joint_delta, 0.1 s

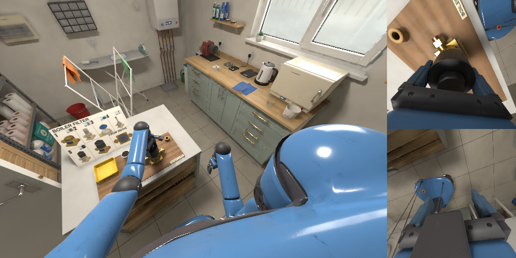R joints 18 -11 121 0 -110 -19, 346 -304 102, 0 0 -100, 0 -100 0, 94. L joints -19 40 54 0 -94 73, 632 31 123, 0 0 -100, -81 59 0, 87. Torso joints 832. Base. Camera 101 -33 874, 59 -27 -76, -42 -91 0

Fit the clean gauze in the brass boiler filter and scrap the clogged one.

L500497507500501765490 B500500500
